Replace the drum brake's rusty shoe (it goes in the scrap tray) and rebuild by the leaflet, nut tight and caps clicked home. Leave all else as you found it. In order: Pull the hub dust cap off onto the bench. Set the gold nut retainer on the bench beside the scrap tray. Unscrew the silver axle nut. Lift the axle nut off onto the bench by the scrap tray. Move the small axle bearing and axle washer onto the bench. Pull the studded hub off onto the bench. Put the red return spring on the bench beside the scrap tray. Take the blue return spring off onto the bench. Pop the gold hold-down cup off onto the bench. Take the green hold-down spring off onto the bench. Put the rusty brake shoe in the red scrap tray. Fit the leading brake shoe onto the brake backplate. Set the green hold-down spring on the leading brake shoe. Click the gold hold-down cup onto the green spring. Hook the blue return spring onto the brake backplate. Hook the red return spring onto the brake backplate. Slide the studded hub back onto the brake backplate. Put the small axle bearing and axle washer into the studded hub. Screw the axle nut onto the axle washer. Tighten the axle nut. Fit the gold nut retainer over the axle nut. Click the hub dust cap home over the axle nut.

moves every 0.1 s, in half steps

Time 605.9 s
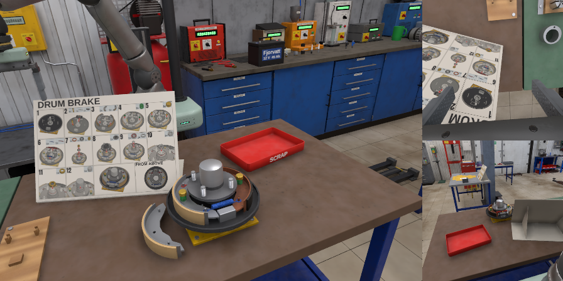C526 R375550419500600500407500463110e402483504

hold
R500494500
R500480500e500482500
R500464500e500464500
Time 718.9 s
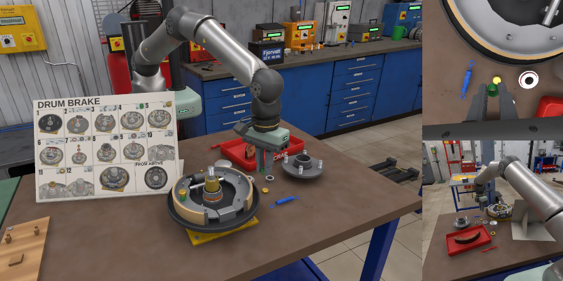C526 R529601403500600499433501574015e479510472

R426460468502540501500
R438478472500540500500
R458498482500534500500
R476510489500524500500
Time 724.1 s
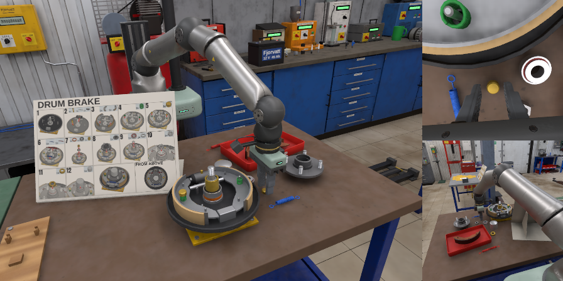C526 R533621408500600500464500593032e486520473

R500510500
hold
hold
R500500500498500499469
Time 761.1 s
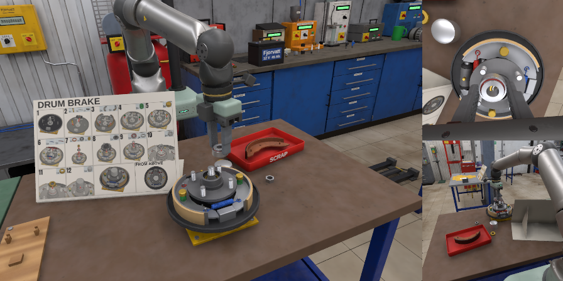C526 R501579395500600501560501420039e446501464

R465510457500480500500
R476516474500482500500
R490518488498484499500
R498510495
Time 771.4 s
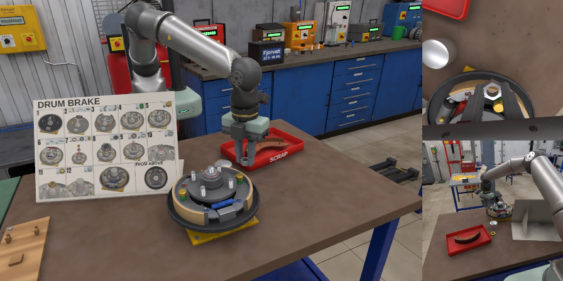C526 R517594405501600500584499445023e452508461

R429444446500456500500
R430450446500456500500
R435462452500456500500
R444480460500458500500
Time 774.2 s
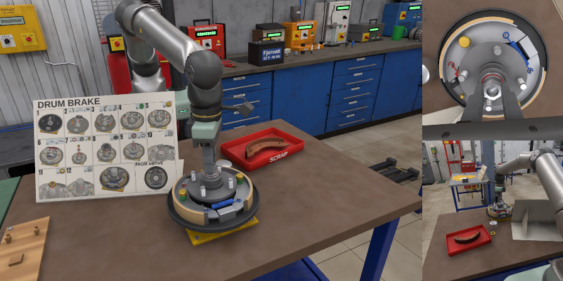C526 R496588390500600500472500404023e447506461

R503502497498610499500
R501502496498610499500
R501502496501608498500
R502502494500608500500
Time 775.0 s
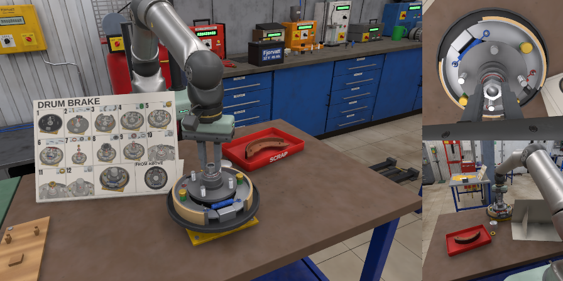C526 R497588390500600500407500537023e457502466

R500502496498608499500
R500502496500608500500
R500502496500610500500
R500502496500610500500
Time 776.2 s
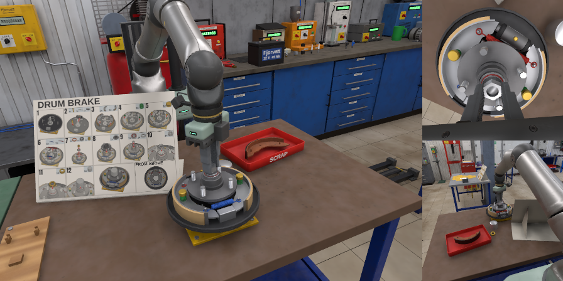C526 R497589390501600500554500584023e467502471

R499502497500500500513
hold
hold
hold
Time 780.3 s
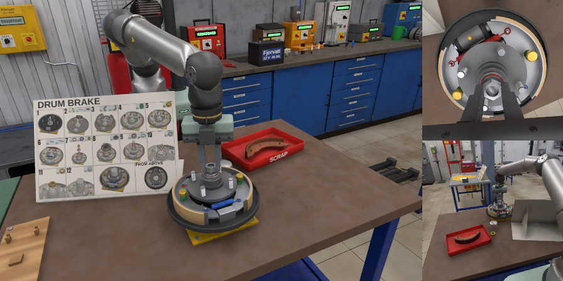C526 R496589389500600500600500495023e439512457

R500500500500538500500
R500500500500572500500
R500500500500592500500
R502500501500602500500
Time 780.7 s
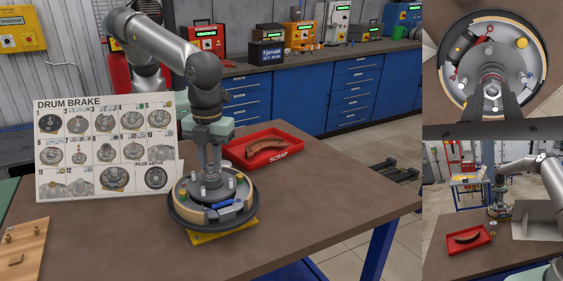C526 R496589389500600500587500450023e441510458

R503500499500608500500
R503500499501608498500
R503500499501608498500e512492507
R503500499500608500500
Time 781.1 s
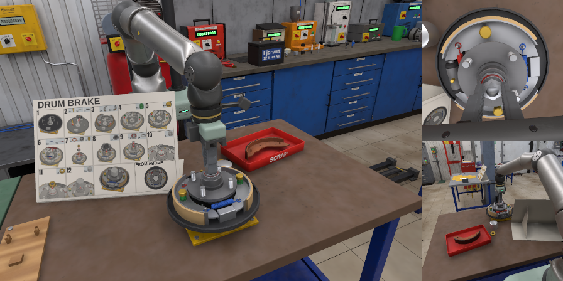C526 R496589390500600500522500402023e445507460

R503500497500608500500
R503500497501608498500
R503500497501608498500
R504500495500608500500
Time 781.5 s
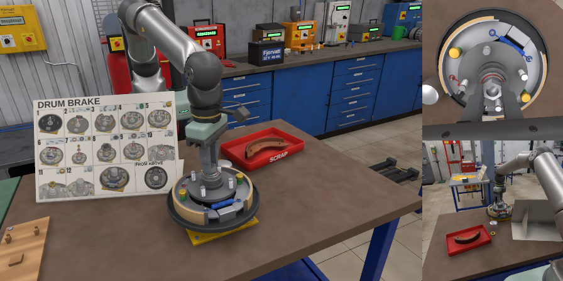C526 R496589390500600500442500418023e449505463

R504500495500608500500
R502500494498608499500e515494506
R502500494498608499500
R502500494498608499500
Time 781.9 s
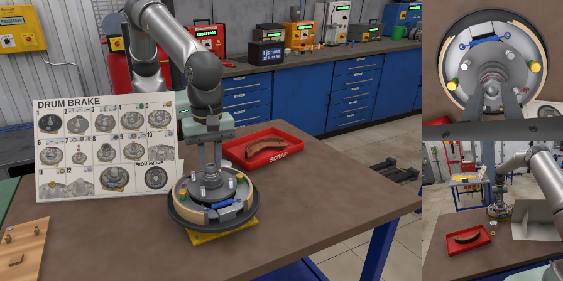C526 R496589390500600500401500488023e453503464

R500500494498608499500
R500500494498606499500
R500500494500608500500
R500500494500608500500
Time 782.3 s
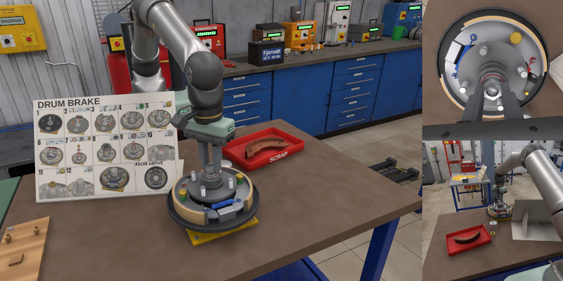C526 R497589390500600500424500565023e459502467

R498500495500608500500
R498500495499608502500
R498500495499608502500
R497500497500606500500
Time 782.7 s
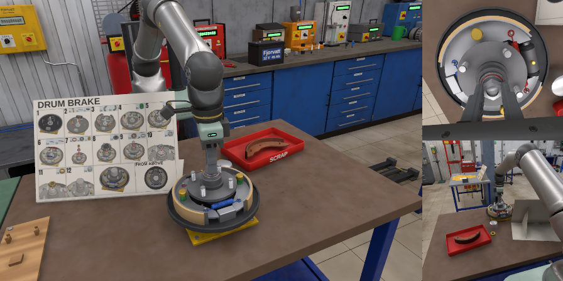C526 R497589390501600500496500600023e464502469

R497500497500598500500e515500506
R497500497499584502500
R496500499499550502500
R498500499500518500500
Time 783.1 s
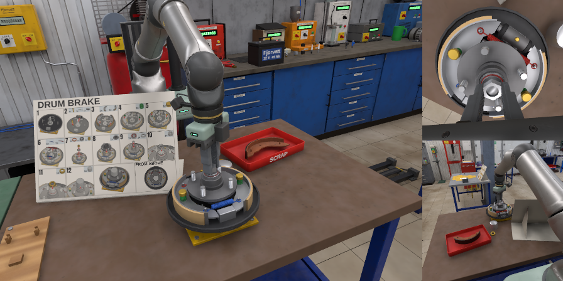C526 R497589389501600500553500585023e467502470

hold
hold
R498500499500498500513
hold
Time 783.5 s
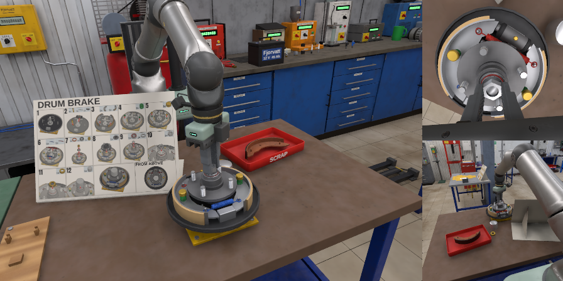C526 R497589389501600500554500584025e467502470

hold
R500500500
R500500500500494500500
R500500500500464500500
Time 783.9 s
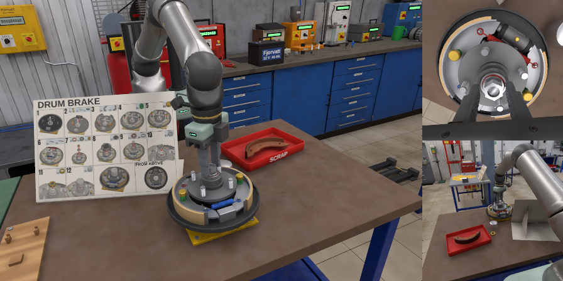C526 R496589389501600500553500585036e467502470

R500500500500428500500
R500500500499406502500
R500500500499398502500
R502500501500394500500
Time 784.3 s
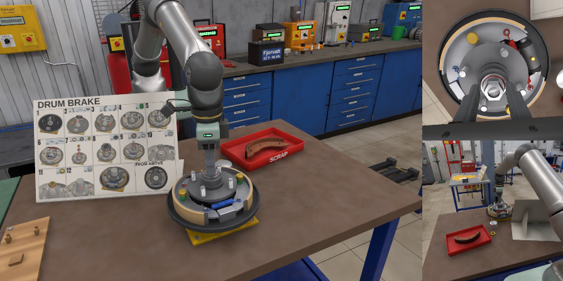C526 R496589389500600499489501599036e463502469

R500500500500392500500
R500500500500392500500e471504487
R500500500500392500500
R498500499500394500500
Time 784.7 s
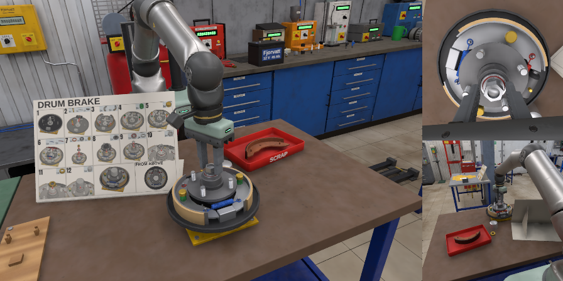C526 R496589389500600499419501559036e458502466

R500500500500392500500
R502500501500392500500
R500500500500394500500
R500500500500394500500
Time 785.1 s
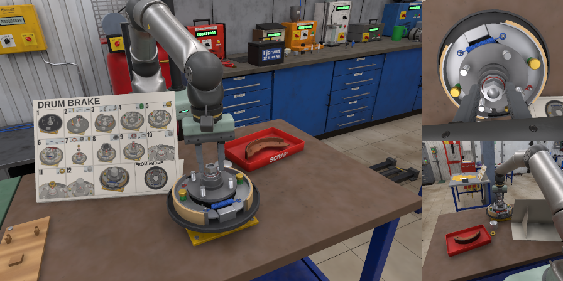C526 R497589389501600499402500480036e453503464

R500500500500392500500
R500502500499392502500
R500500500499392502500
R500500500500392500500e474512488
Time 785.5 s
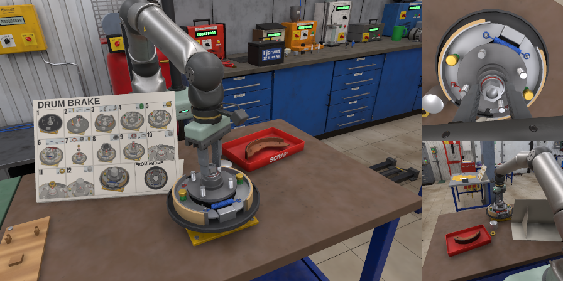C526 R497589389500600500448500414036e449505462

R500500500500392500500
R498500499500394500500
R500500500500392500500
R500500500500392500500
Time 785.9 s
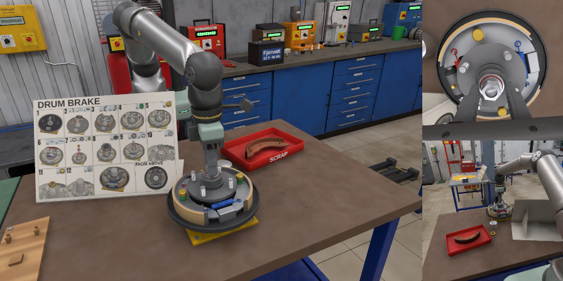C526 R496589389500600500529500404036e445508460

R500500500500392500500
R502500501500392500500
R500500500500396500500
R500500500500402500500e479514492
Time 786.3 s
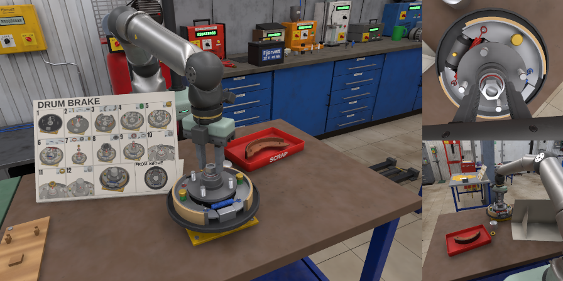C526 R496589389500600500590500456036e441510458

R500500500498416499500
R500500500500450500500
hold
R500502500500498500500
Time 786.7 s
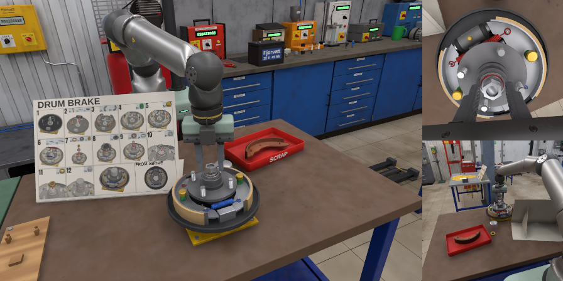C526 R497589389500600500600500495036e439512457

hold
R500500500500500500464
hold
hold
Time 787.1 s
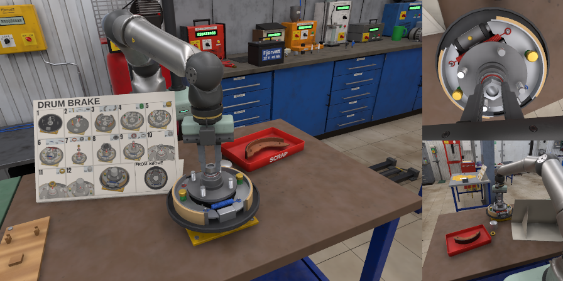C526 R496589389500600500600500496023e439512457

hold
R500500500500508500500
R500500500500538500500
R500500500500572500500
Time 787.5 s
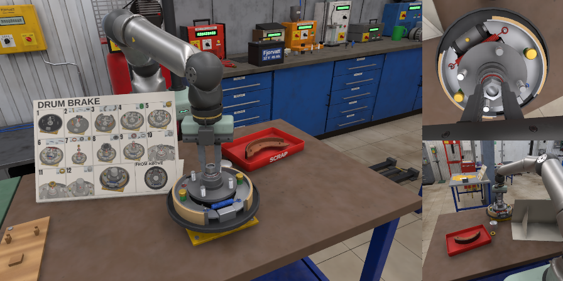C526 R496589389500600500598500483023e440511457

R500500500500592500500
R502500501500602500500
R503500499500608500500e512492507
R503500499500608500500
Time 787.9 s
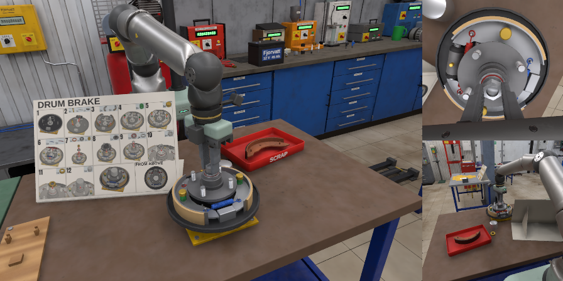C526 R496589389500600500559500419023e443509459

R503500499500608500500
R503500499500608500500
R503500497500608500500
R503500497500608500500
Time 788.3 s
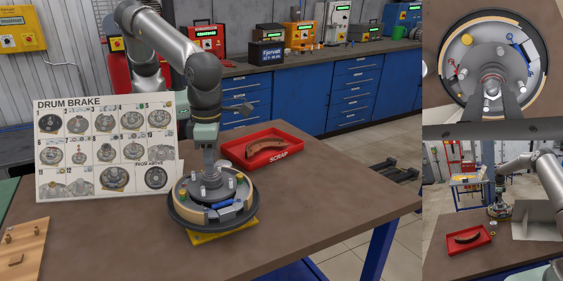C526 R496589390500600500480500402023e447506461

R503500497498608499500
R504500495498608499500
R504500495500606500500
R502500494498608499500
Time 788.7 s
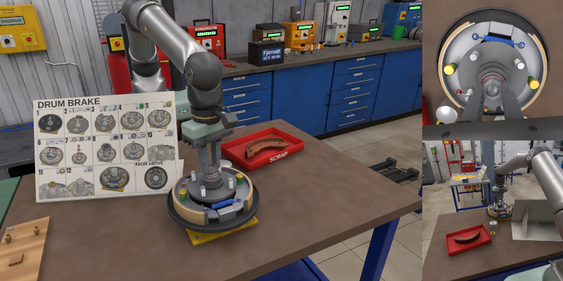C526 R496589390500600500415500448023e452504464

R502500494498608499500e517496506
R502500494498608499500
R500500494498608499500
R500500494500608500500
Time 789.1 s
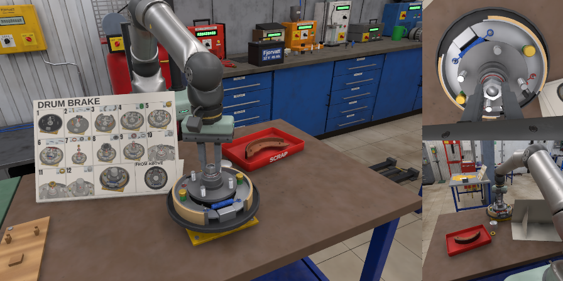C526 R497589390500600500404500529023e456503466

R500500494500608500500
R500500494499608502500
R498500495499608502500
R498500495499608502500
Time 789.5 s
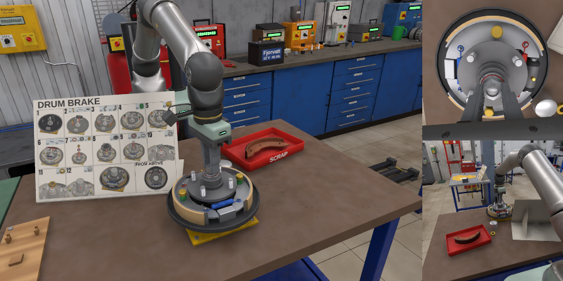C526 R497589390501600500456500590023e461502468

R498500495499608502500
R497500497500606500500e517500506
R497500497500598500500
R497500497500584500500
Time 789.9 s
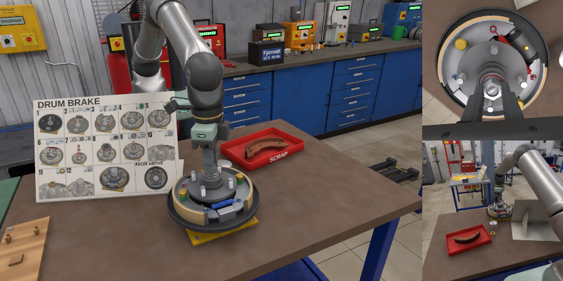C526 R497589390501600500534500594023e466502470

R499500497500550500500
R498500499500518500500
hold
hold
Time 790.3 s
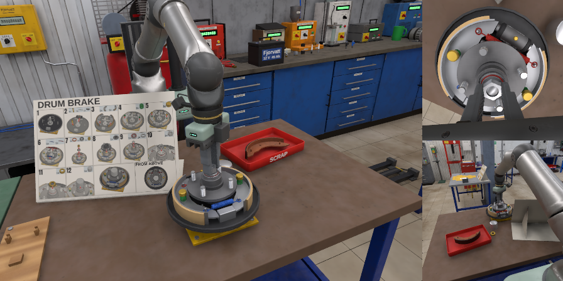C526 R497589389501600500555500584023e467502470

R498500499500498500513
hold
hold
hold
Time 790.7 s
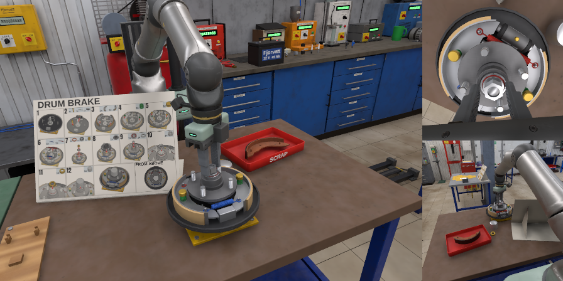C526 R496589389501600500554500584036e467502470

R500500500500494500500
R500500500500464500500
R500500500500428500500
R500500500499406502500
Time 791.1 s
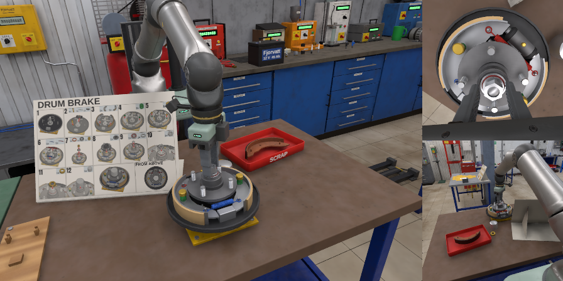C526 R496589389501600500528500596036e465502470

R500500500499396502500
R500500500500394500500
R500500500500394500500e471500487
R500500500500392500500
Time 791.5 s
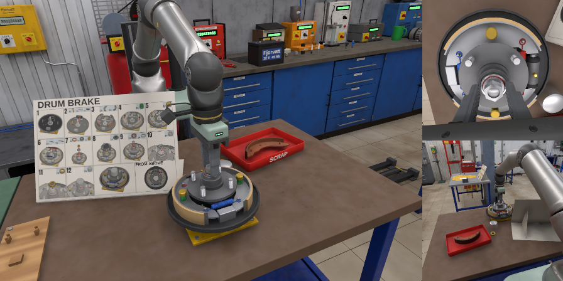C526 R496589389500600499450501587036e460502468

R500500500500392500500
R500500500500392500500
R500500500500392500500
R500500500500394500500
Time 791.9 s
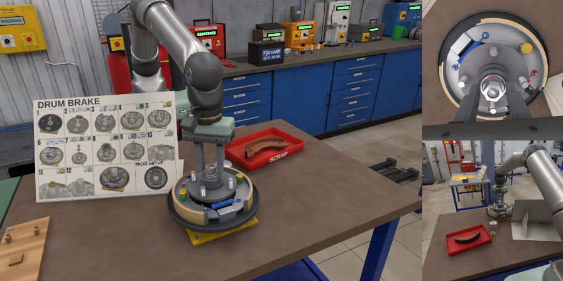C526 R496589389500600499402501521036e455503465

R500500500500394500500
R500500500500392500500
R500502500500392500500
R500502500499394502500
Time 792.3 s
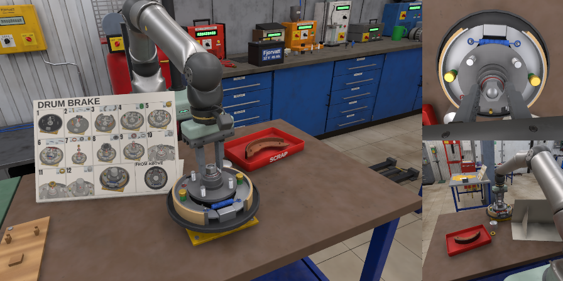C526 R496589389501600500418500442036e451504463

R500500500499392502500e476512489
R500498500500392500500
R498500499500394500500
R502500501500394500500
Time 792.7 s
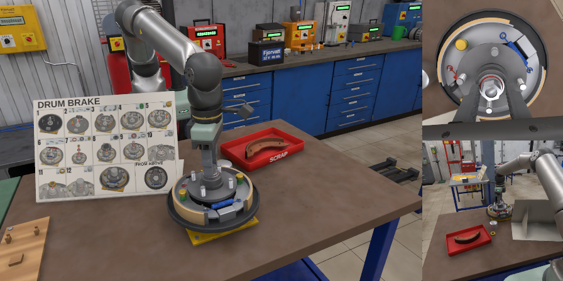C526 R496589389500600500487500401036e446507461

R502500501500392500500
R500500500500392500500
R498502499500392500500
R500500500500392500500
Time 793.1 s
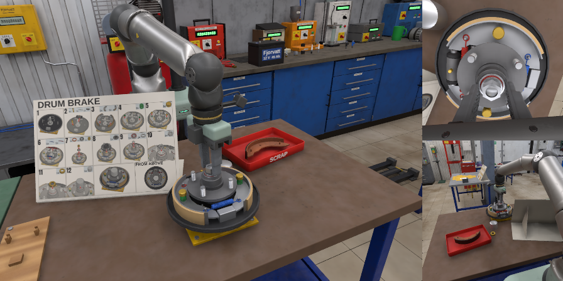C526 R496589389500600500565500424036e443509459

R500498500500394500500
R500500500500402500500e480516490
R500502500498416499500
R500500500498450499500
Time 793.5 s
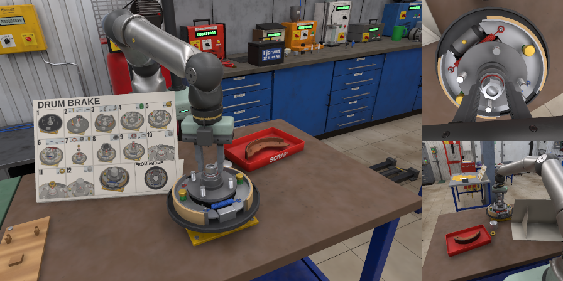C526 R496589389500600500599500488036e439512457

R502500501500484500500
hold
hold
R500500500500500500464
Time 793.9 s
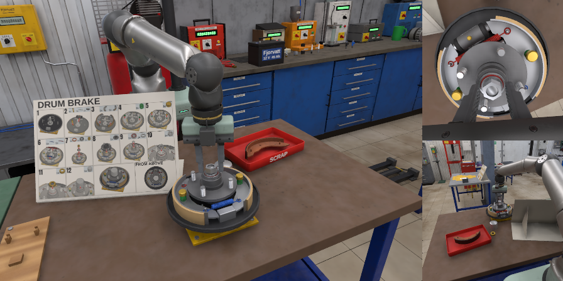C526 R497589389500600500600500495036e439512457

R500500500
hold
hold
R500500500500506500500
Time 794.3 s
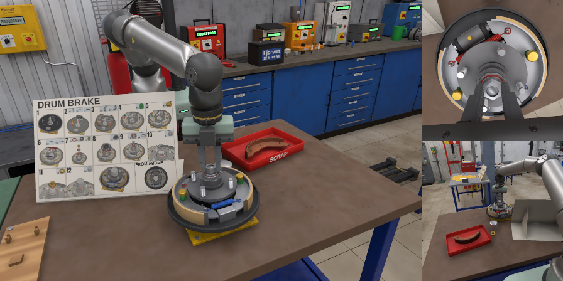C526 R496589389500600500600500495023e439512457

R500500500500538500500
R500500500500572500500
R502500501501592498500
R502500501501602498500
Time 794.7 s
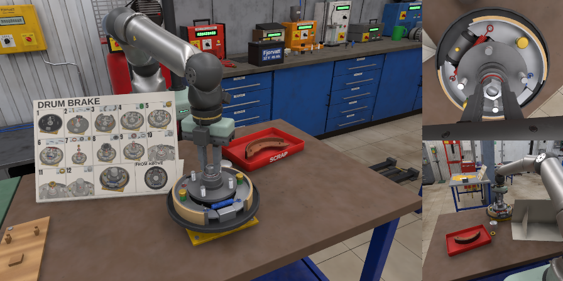C526 R496589389500600500587500450023e441510458

R502500501500606500500
R503500499500608500500e514492507
R503500499501608498500
R503500499501608498500
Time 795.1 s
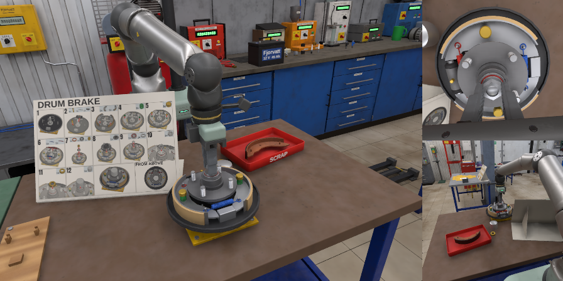C526 R496589390500600500522500402023e444508460

R503500497500608500500
R503500497500608500500
R504500495500608500500
R504500495500608500500
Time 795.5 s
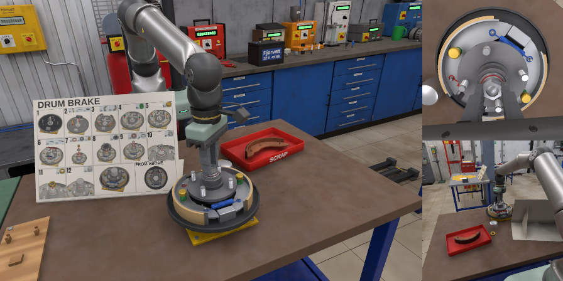C526 R496589390500600500442500418023e449505462

R504500495498608499500
R502500494498608499500
R502500494498608499500e515496506
R503500493498608499500
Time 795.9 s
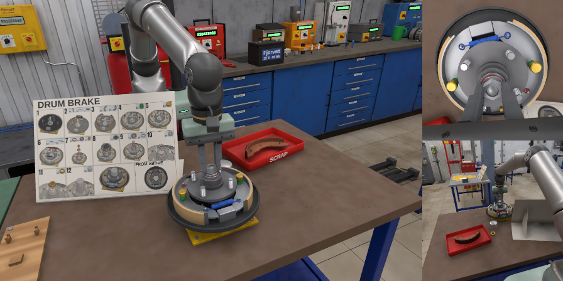C526 R496590390500600500401500488023e453503464

R500500494498606499500
R500500494500608500500
R500500494500608500500
R498500493499608502500
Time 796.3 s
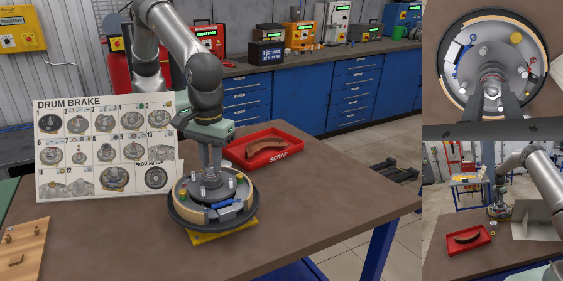C526 R497590390501600500424500565023e458502467

R498500495499608502500
R498500495499608502500
R498500495499608502500
R497500497499606502500
